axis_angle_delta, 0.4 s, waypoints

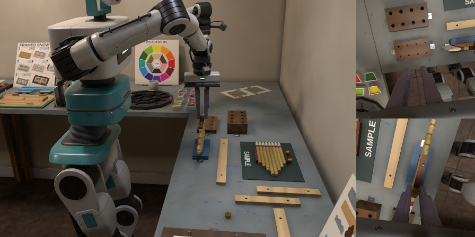R 411 63 138, 0 0 -100, -100 -7 0, 17. L 408 269 249, 0 0 -100, -4 -100 0, 24. Base. Camera 447 -1201 628, -9 92 -37, 100 9 -3

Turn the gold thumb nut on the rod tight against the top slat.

right position: 0.0 0.0 0.0; rotation: 0.00 0.00 1.00 43.1; gripper: 2.7
left position: 0.0 -0.1 0.0
base: 0.0 0.0 0.0
